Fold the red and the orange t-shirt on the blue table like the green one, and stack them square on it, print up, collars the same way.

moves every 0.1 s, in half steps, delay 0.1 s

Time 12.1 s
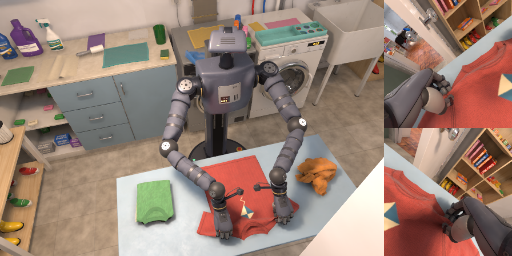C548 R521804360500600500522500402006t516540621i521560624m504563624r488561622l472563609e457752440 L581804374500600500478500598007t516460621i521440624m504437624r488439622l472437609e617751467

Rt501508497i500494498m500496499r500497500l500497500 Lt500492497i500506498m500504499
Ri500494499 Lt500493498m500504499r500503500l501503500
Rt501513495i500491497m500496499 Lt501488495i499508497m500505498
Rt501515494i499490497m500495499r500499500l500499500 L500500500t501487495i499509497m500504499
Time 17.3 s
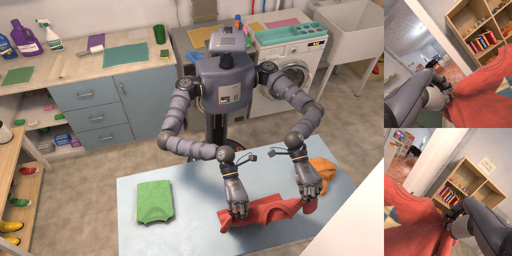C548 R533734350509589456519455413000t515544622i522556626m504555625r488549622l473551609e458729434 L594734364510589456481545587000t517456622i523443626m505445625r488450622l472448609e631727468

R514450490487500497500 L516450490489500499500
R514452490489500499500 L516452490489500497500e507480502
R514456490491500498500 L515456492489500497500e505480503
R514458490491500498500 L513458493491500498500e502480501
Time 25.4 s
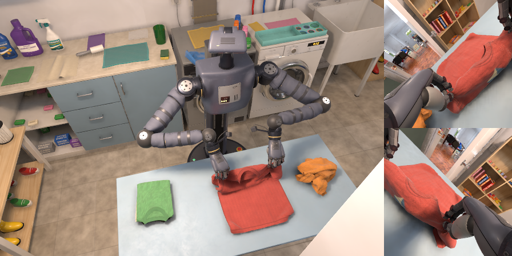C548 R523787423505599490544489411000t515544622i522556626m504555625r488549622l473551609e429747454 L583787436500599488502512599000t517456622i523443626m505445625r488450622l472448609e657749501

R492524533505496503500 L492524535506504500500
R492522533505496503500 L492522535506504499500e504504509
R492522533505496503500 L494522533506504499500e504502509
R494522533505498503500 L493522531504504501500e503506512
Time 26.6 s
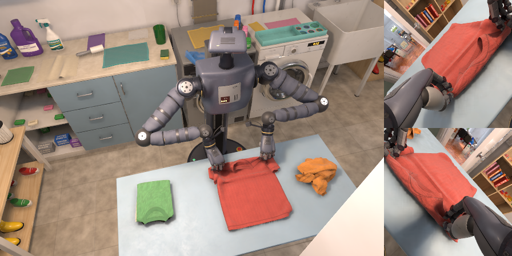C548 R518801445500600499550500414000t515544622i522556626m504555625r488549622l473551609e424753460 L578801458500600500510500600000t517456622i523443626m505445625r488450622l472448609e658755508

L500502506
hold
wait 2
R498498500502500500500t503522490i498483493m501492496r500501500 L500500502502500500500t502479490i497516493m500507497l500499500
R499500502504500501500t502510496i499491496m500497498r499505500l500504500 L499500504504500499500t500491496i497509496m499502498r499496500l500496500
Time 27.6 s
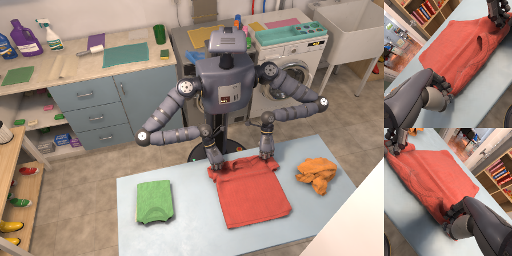C548 R517801446498600503550504414002t515540623i521557625m504557625r487557622l473557609e424753460 L578801460501600504510496599003t516460623i521442625m504443625r488443622l473442609e658755508

R498500507507500502500t500493500i500506500m500506500r500505500l500507500 L501498506508500500500i500495500m500495500r500495500l500493500
R496498507505498505500t500497500l500506500 L501500506508500500500r500496500
R496500507507498504500t500496500i500505501m500505500r500506500l500507500 L500500508508500498500t500504500i500495501m500495500r500494500l500494500
R496500507507500504500m500504500 L501500510508500498500t500503499i500497500m500497500r500496500
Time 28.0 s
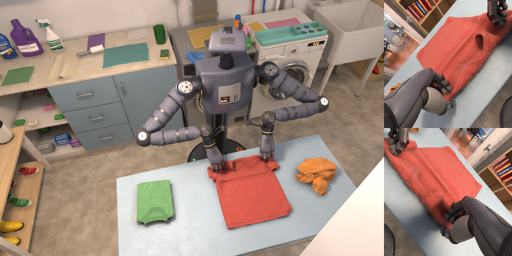C548 R516801448495599508551510414020t515529624i521564625m504564625r487564622l472566609e425752459 L579801462501600510510490599020t515471625i521436625m504436625r487436622l472433609e658754507

R496500507507500504500t500495500i500504500m500504500r500505500l500505500 L501500510508500500500t500504499i500496500m500496500r500495500l500495500
R496500507507500502500t500497500 L500500508508500500500r500498500l500497500
R498500507505500503500t500497500i500503500m500503500r500503500l500503500 L502500508506500499500t500504500i500497500m500497500r500497500l500497500
R498500507505500503500t500497500i500503500m500503500r500502500l500503500 L500500508506500499500i500497500m500497500r500497500l500498500
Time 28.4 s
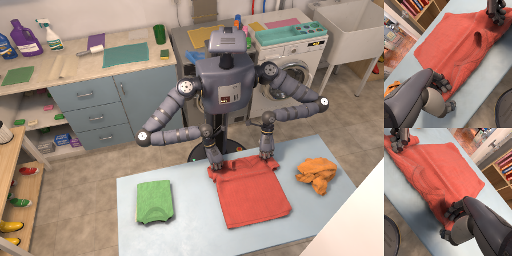C548 R515801450492599513550515415028t515525624i521568625m504569625r487569622l472571609e425752459 L579801464501599515510485598028t515474624i521432625m504431625r487431622l472429609e658754506

R498498507505500503500r500502500l500502500 L502498508l500498500
R497498505 L501498506504500499500
hold
R498500500
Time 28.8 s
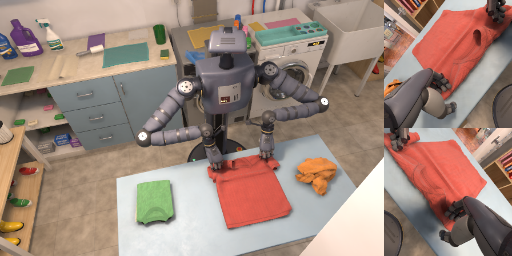C548 R515801451491598516550519415034t515523624i521571625m504571625r487572622l472574609e426752458 L579801465502598518510481598034t515477624i521429625m504429625r487428622l472426609e658754506

R498500500
hold
hold
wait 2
R497500505505500503500 L500500506504500501500
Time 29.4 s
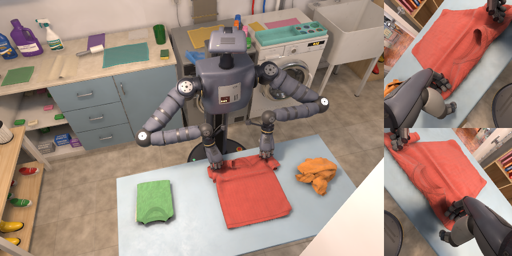C548 R514801451491598516550519415034t515522624i521571625m504571625r487572622l472574609e425751458 L579801465502598519510481598034t515477624i521429625m504429625r487428622l472426609e658754505

R494500510507498504500 L501500512508502500500
R495498512507498504500 L502500514510502499500e503490495
R493498512507498504500e503490495 L502500514508502500500
R493500512507498504500 L502500514508502498500
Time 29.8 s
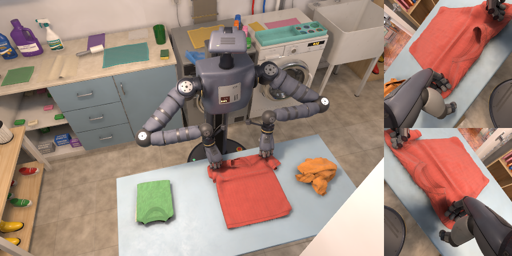C548 R513800453488597521550524417034t515522624i521571625m504572625r487572622l472574609e426750458 L579801468502597524511476596034t515477624i521429625m504428625r487428622l472426609e658752505

R493500512510498506500 L502500514510504498500
R493500512510498506500 L502498514510502499500
R495500512507498504500 L501498512510502499500
R493500512507496504500 L502500514510502498500
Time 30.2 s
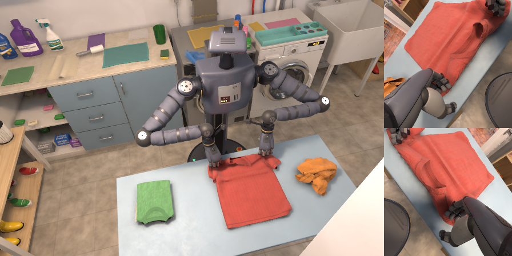C548 R512800456484595526550530419034t515522624i521571625m504571625r487572622l472574609e426750457 L579800471504595530512470595034t515477624i521429625m504428625r487428622l472426609e658752505

R493498512508496506500 L502500514510502498500
R493498512508498506500 L502498514508502500500
R495500512507498504500 L501498512508502500500
R493500512507498504500 L502498514510502498500
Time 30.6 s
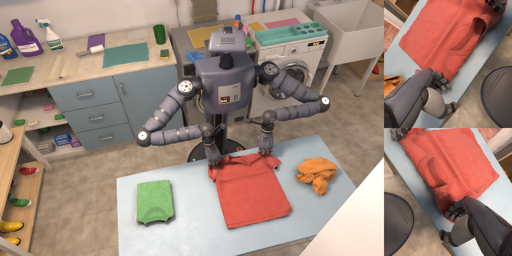C548 R510800459480593531551537422034t515522624i521571625m504571625r487572622l472574609e426749457 L580800474505593536513463592034t515477624i521429625m504428625r487428622l472426609e658751504

R493498512508498506500 L500498515510504498500
R493498512510498506500 L500500515510504498500
R494498510507498504500 L501500512508502498500
R498498507
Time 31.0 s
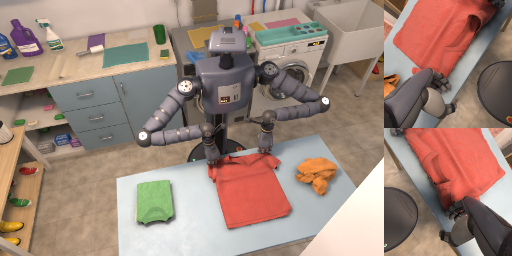C548 R508800462476590536550543425034t515522624i521571625m504571625r487572622l472574609e427749456 L580800477507590543515457589034t515477624i521429625m504428625r487428622l472426609e658751503

R499498504502500501500 L500498502502500501500
R500500500
hold
hold
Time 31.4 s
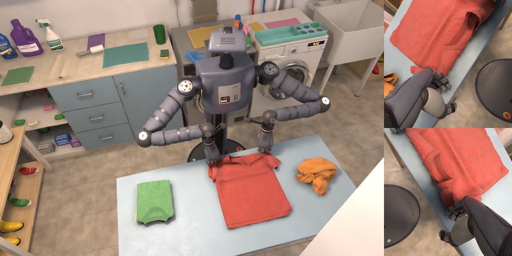C548 R508800462474589538550546426034t515522624i521571625m504571625r487572622l472574609e427749456 L580800478507589545515455588034t515477624i521429625m504428625r487428622l472426609e658751503

hold
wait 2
R500498500 L500498500
R500488500e498486500 L500488500e500488498
R500472500e498470500 L500474500e500472498
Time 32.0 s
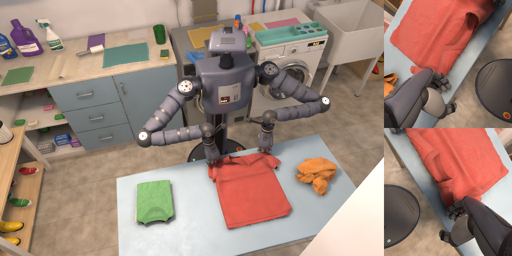C548 R508799462474589538550546426034t515522624i521571625m504571625r487572622l472574609e427749456 L580799478507589545515455588034t515477624i521429625m504428625r487428622l472426609e658751503

R500458502e500458500 L498458500e500458498
R500450502e500452498 L500448502e499452496
R500448500e500454498 L500448502e499454496
R498456500e498458500 L500456500e500460498
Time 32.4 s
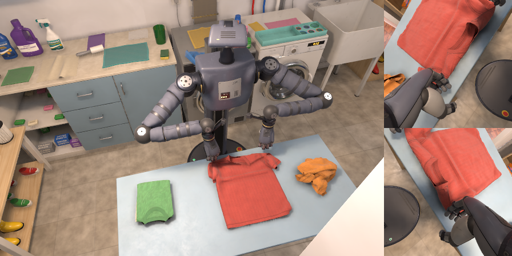C548 R508788462474589538550546426034t515522624i521571625m504571625r487572622l472574609e427738455 L580788478507589545515455588034t515477624i521429625m504428625r487428622l472426609e658740503

R500460500e498460500 L500460500e500462498
R500466500e500464502 L500466500e500464500
R500462500e500462502 L500464500e500462500
R500466500e499462502 L500466500e498462500
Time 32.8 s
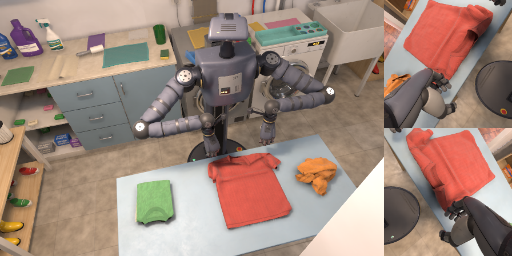C548 R508781462474589538550546426034t515522624i521571625m504571625r487572622l472574609e427732455 L580781478507589545515455588034t515477624i521429625m504428625r487428622l472426609e658734502

R500478500e499468502 L500476500e499470502
hold
L500500500
hold
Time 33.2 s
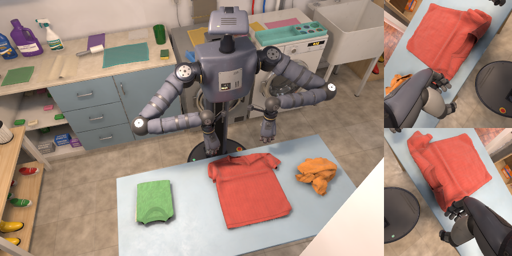C548 R508777462474589538550546426034t515522624i521571625m504571625r487572622l472574609e427726456 L580777478507589545515455588034t515477624i521429625m504428625r487428622l472426609e658728503

hold
hold
R516502481497492497500t500502500i500499500m500499500r500497500l500498500 L494502475496508499500t501499500i500501500r500503500l500502500
R531508461495484495500t501508499i500497500m500498500r500495500l500495500 L489508449494516500500t501493499i500504499m500502499r500505500l500505500
